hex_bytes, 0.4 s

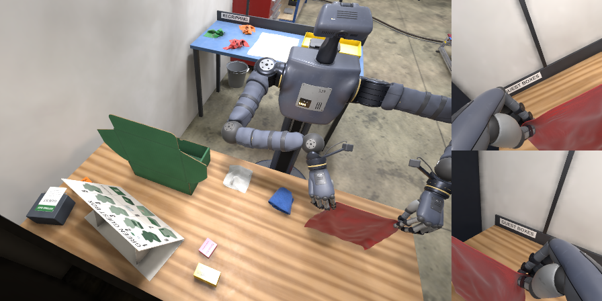R 378 699 352, 42 87 -25, -22 -18 -96, 0, tips 15 40 125, 22 52 126, 4 48 126, -13 47 122, -28 49 109. L 581 696 285, -30 95 -8, 35 19 92, 0, tips 15 -42 124, 22 -52 126, 4 -48 126, -13 -47 121, -28 -49 109. Base. Camera 962, 2 76 65, 100 -2 0

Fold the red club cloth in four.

7997068DD7A28137B1FFF8008008008008008008008008008008008008008008007CE9088F784A801831FFF800800800800800800800800800800800800800800800800800800
